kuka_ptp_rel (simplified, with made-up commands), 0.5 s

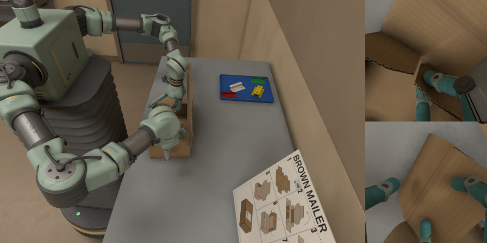R joints 81 48 -90 105 -103 78 114, 473 -151 121, -5 42 -91, -11 90 42, 78, tips 0 -48 146, 41 22 146, -41 22 146. L joints 78 30 -95 101 -128 99 114, 459 118 52, -9 -1 -100, 29 96 -4, 70, tips 0 5 145, 100 -59 124, -3 -8 146. Torso joints 384. Base. Camera 582 -693 802, -7 70 -72, 99 10 0

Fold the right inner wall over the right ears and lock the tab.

R: PTP_REL {A1 4.43, A2 -14.56, A3 -10.14, A4 -0.46, A5 -14.00, A6 8.16, A7 14.60}
R: GRIP(81.4)
R: SET_index({index_x -0.5, index_y 1.4, index_z 0.9})
R: SET_middle({middle_x -0.9, middle_y 1.4, middle_z 1.3})
L: PTP_REL {A1 -0.03, A2 -0.06, A3 -0.02, A4 -0.04, A5 -0.03, A6 0.00, A7 0.03}
L: GRIP(67.7)
